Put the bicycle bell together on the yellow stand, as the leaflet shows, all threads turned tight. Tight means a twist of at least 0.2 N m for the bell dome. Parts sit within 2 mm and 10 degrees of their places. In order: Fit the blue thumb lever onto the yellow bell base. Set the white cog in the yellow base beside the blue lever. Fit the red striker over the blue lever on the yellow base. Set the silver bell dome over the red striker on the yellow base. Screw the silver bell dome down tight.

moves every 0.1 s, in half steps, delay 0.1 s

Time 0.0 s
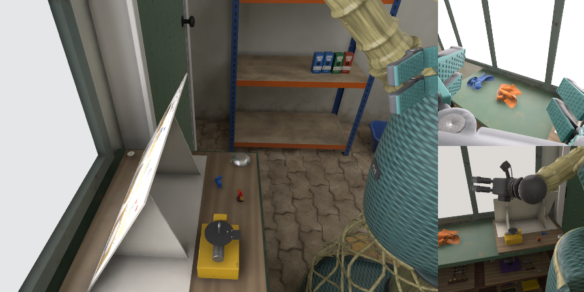C538 R555531300417513445452534581112e549509439

hold
R501504504501502497500
R501510512501504494500
R502524525502510492500
R502538539502518484500
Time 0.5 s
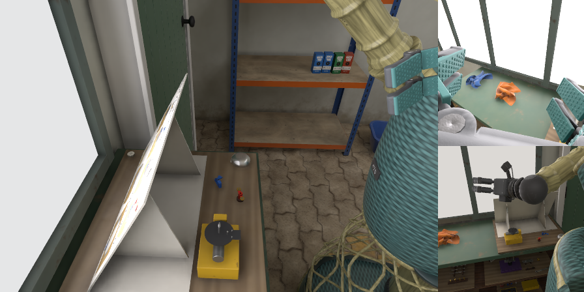C538 R555533303416517449457535583112e549509439

R502546549503522479500
R500552558504524478500
R496556563504528478500
R494556562503528476500e520480515
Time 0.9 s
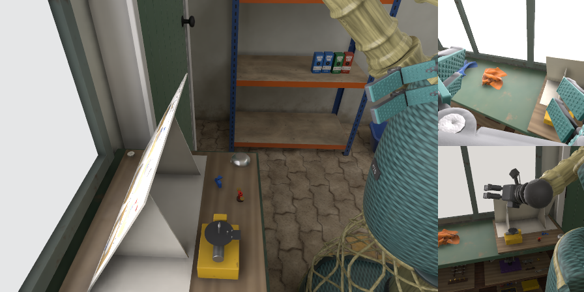C538 R555545316412531465478539589112e548510440

R490556560503528476500e529472522
R486554562503530476460e521482520
R481556561503530476460e515490522
R476556562503528479460e527478525
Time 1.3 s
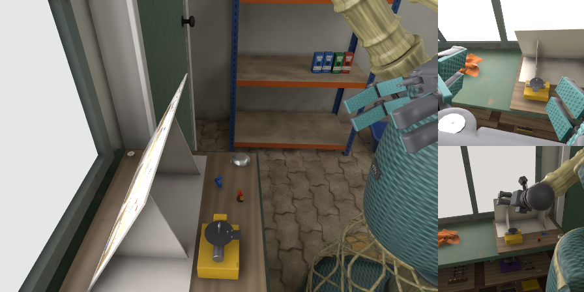C538 R552557329413547484504539592092e553506446

R476556562503528479460e523480528
R475552563503530479477
R466556561503530479500e510498525
R459556561503530479500e516492528
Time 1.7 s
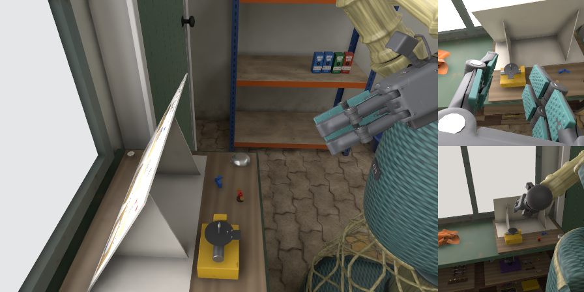C538 R545570343420560503530535589046e556503452

R463552563503530479500e500506529
R459554561503530479500e480524528
R449556561502530482500e473534528
R449556561502530482500e495512525
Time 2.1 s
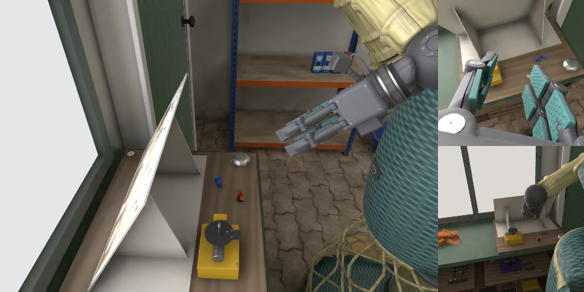C538 R535582357433571521554527580046e554508458

R450552562502530482500e507498522
R445550561503530483500e492514524
R438554561503530483500e476534526
R435554561503530483500e469542526
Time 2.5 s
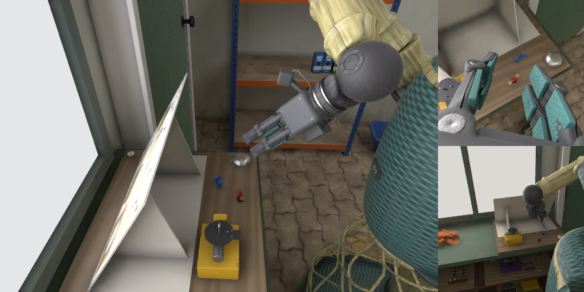C538 R523594370450579536574517565046e552511464

R436550560503528483500
R437550557504528485500e478532517
R436552555504526485500e494506499
R438552551504524488500e492508496
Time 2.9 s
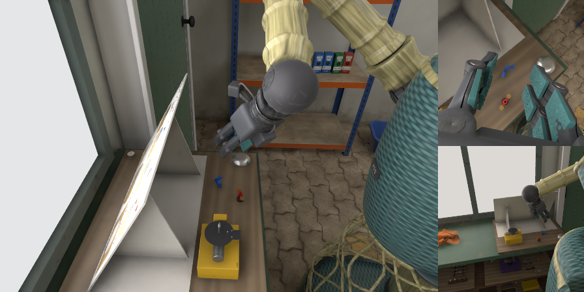C538 R508605383470583547588505548046e547517467

R452550537502518492500
R471556522501510494500
R487546509502506499500
R497530499
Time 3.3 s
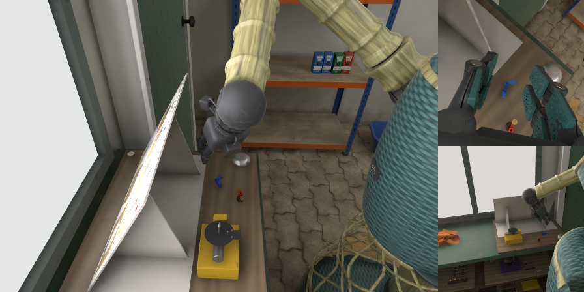C538 R501616389479583551592500538046e543523466

R502514499
hold
hold
hold
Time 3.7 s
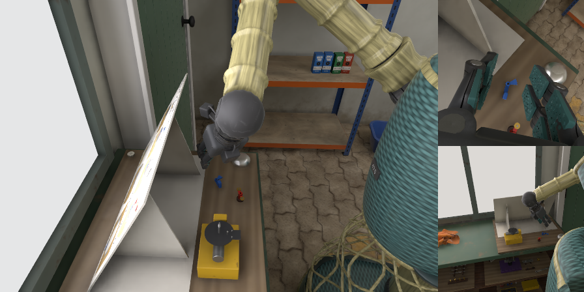C538 R501618389479583551592500538046e542523466

hold
R500502500500500500478
R503510498
R508524494500502500500
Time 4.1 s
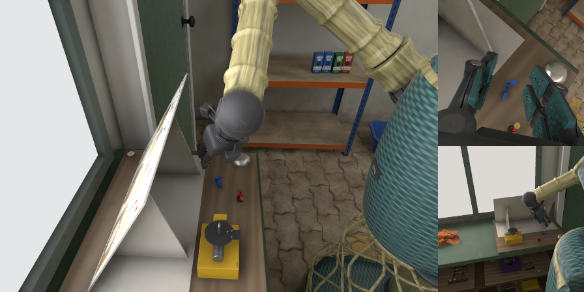C538 R501619389479583551592500538032e542524466

R512540492500504500500
R512552489499504498500
R509550492
R505542497500502500500e481524493
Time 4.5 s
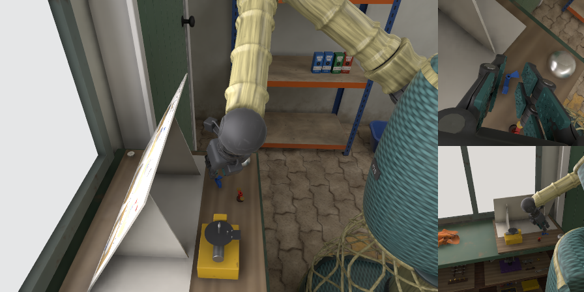C538 R503629387480583552593500536024e538528462

R504530499
R500522500
hold
R502502499
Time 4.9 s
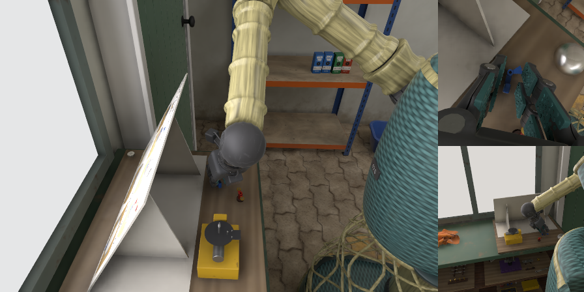C538 R504634387481583552594500535024e536531461

R502500499500500500476
hold
hold
hold
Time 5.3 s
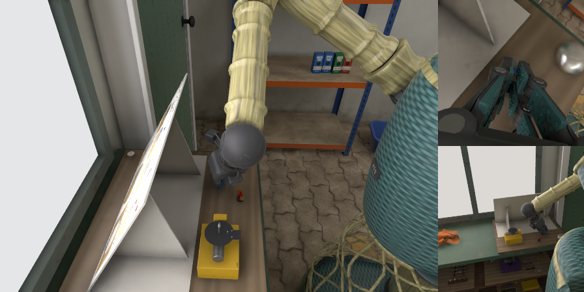C538 R504634387481583552594500535007e536531461

hold
hold
R499488498500496500500
R501472497500492500500
R502456489500484500500
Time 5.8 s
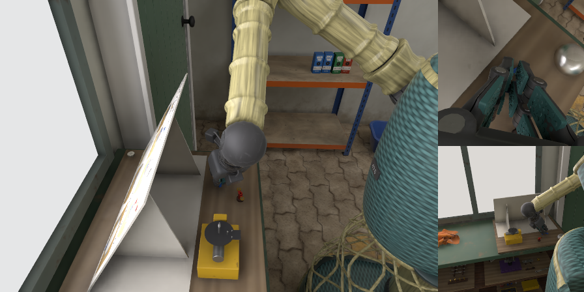C538 R504631387479583551592500538007e537529462

R503446479500476500500
R505446468500470500500
R506448459500466500500e514480500
R508454451500466500500
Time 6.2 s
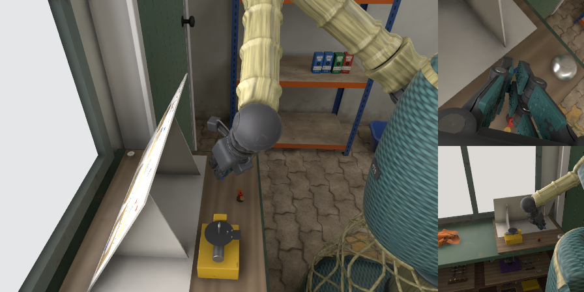C538 R505620380468583545582500557007e541523462

R508460447500466500500
R510464443500464500500
R510466440500464500500
R509470438500464500500
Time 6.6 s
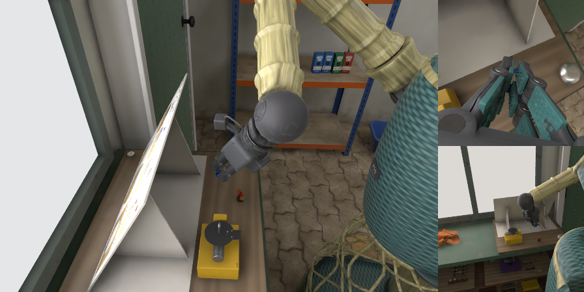C538 R507612368457583536564500577007e543520458

R511476437500466500500
R511478437498466501500e494502484
R511480434497464499500
R511484434499464498500
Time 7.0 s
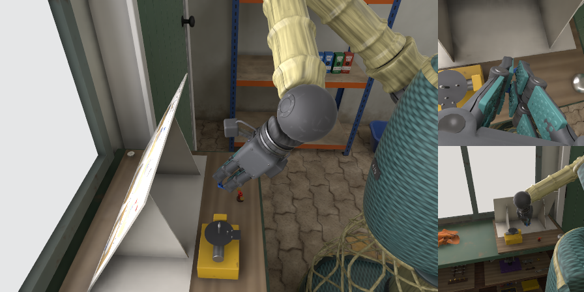C538 R509606354450583523541500591007e542519454

R511486434500466500500
R511488434500466500500
R510494440498466501500
R509500448498472501500
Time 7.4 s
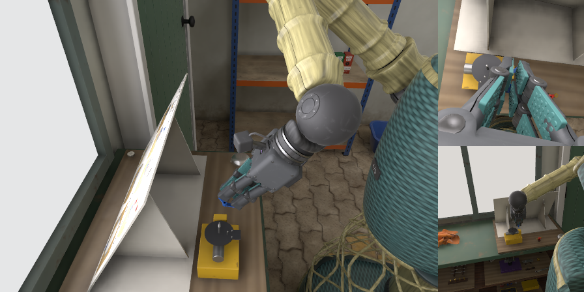C538 R512604340445583509516500599007e541520449

R508504461500478500500
R505508475500486500500
R503508486500492500500
R501504494500496500500
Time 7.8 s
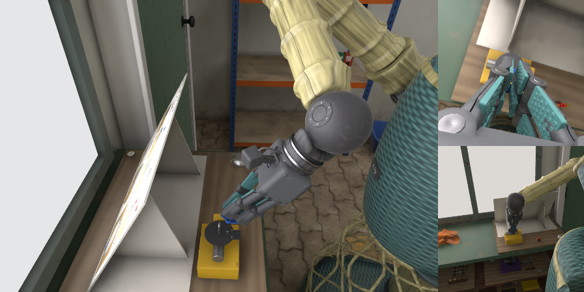C538 R513606334445583503504499600007e539521446

hold
R500500500
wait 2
R498504501
R499508503
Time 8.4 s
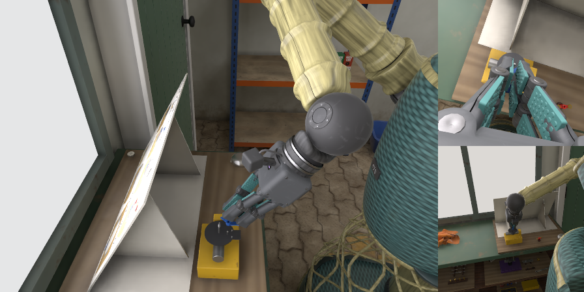C538 R513606333445583502504499600007e539521446

R499510503
R501510502497502499500
R500510500
R500510500500500500500
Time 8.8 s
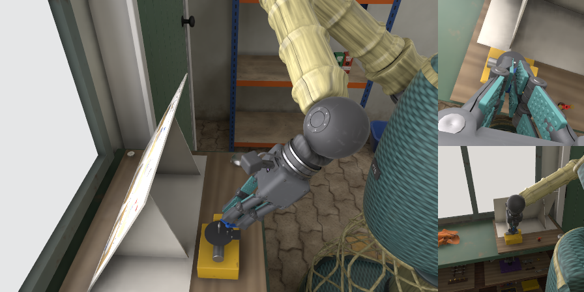C538 R513608334445583502505501600007e538522447

R500510500
R502510499
R502510499
R500510500e493510500
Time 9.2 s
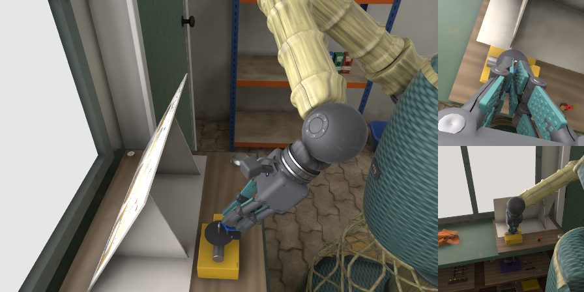C538 R513611334445583502504500600007e538523446

R500510500
R500510500
R500510500
R500510500
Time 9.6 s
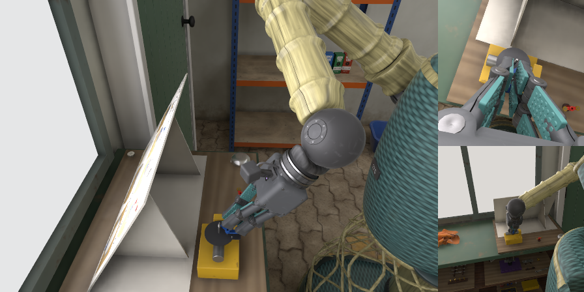C538 R513613334444583502504500600007e537525446

R502512499
R502508499
R502504499
hold
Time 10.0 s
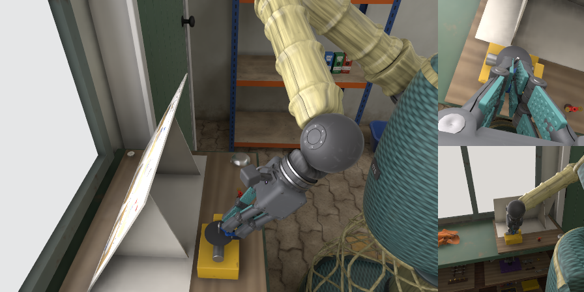C538 R513614334444583502504500600007e536525445

hold
R502502499500500500515
hold
hold
hold
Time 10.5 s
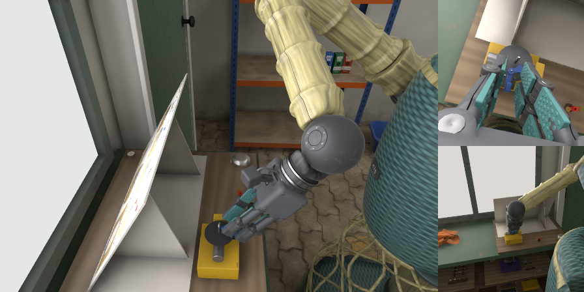C538 R513615334444583502504500600022e536525445

hold
hold
R500496500
R500490500e499494503
R500482500e498484501
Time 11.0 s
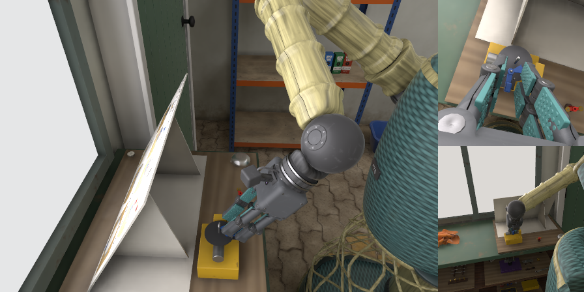C538 R513614334444583502504500600022e536525445

R500472500e500472500
R500464500e500464500
R500456500e501458502
R500450500e504454502
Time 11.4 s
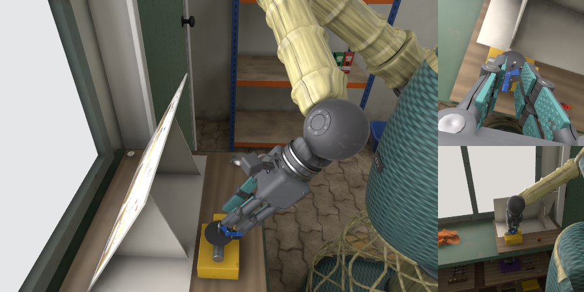C538 R513606334444583502504500600022e536517445

R500452500e504456502
R502458499e501460502
R500462500e498462501
R500462500e497462499
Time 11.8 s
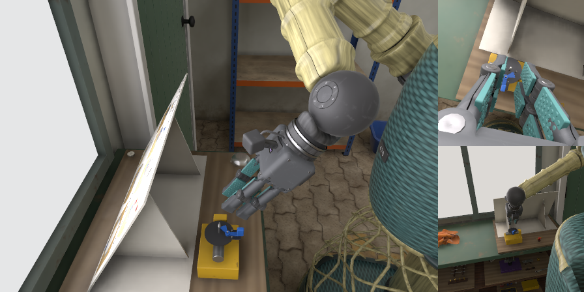C538 R513596334444583502504500600022e537508446

R500460500e500458500
R502458499e500458500
R502458499e500458500
R500460500e500458500
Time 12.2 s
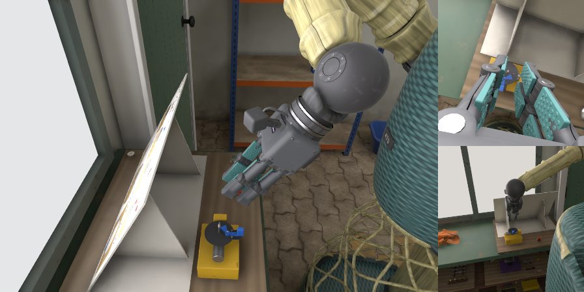C538 R513587334444583502504500600022e537499445

R500458500e500458500
R500456500e500458500
R500460500e500460500
R500460500e500460500
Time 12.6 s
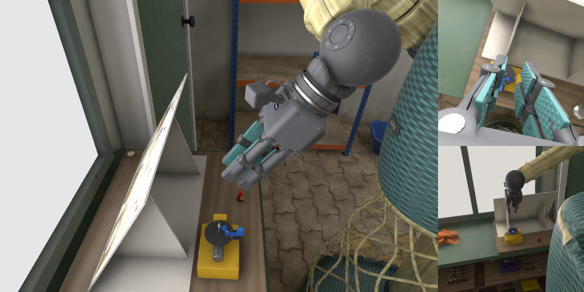C538 R513578334444583502504500600022e537490446

R500462500e500460500
R500460500e500460500
R502460499e500460500
R500460500e500460500
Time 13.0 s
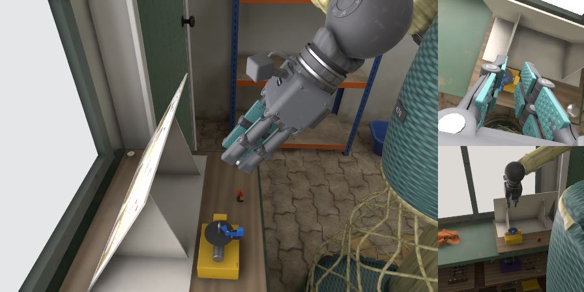C538 R513569334444583502504500600022e537481446

R500460500e500460500
R500460500e500460500
R500460500e500460500
R500460500e500460500
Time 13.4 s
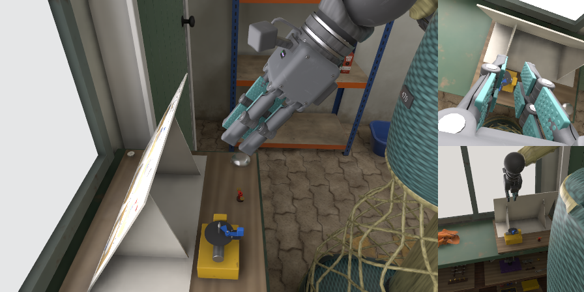C538 R513560334444583502504500600022e537472446

R500462500e499460498
R502466499e496462498
R502476499e496470498
R500486500e499482498
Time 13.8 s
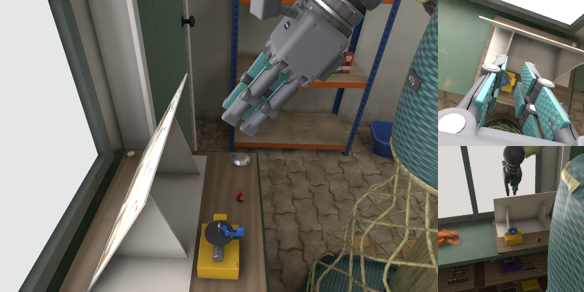C538 R513553334444583502504500600022e536464445

hold
hold
R498498501500500500522
R494498509500504500500
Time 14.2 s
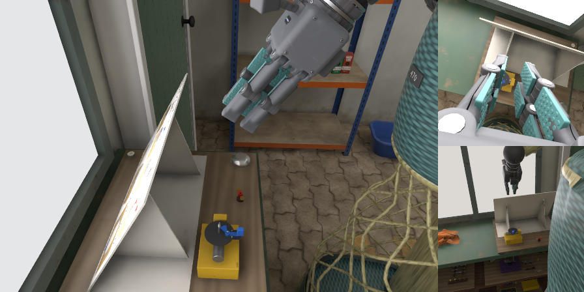C538 R513552334445583502504500600025e536463445

R486500522499508498500
R469500543501514497500
R455500562501520497500
R447500575499524498500
